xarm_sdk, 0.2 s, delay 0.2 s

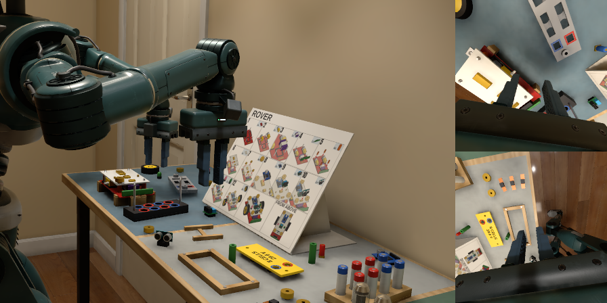R 279 -420 221, 0 0 -100, -100 -10 0, 19. L 434 207 101, 0 0 -100, 55 -83 0, 42. Base. Camera -180 -1287 471, 48 85 -20, 87 -48 5
right.set_servo_cartesian([279.5, -420.3, 220.6, -179.9, 0.2, -84.5])
right.set_gripper_position(150)
left.set_servo_cartesian([434.3, 207.4, 100.7, 180.0, 0.2, 33.7])
left.set_gripper_position(326)
base.move(0.0, 0.0, 0.0)

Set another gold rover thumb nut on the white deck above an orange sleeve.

right.set_servo_cartesian([279.4, -420.3, 220.4, -179.9, 0.2, -84.5])
left.set_servo_cartesian([516.4, 230.0, 100.5, 179.7, 0.2, 76.4])
base.move(0.1, 0.0, 0.0)
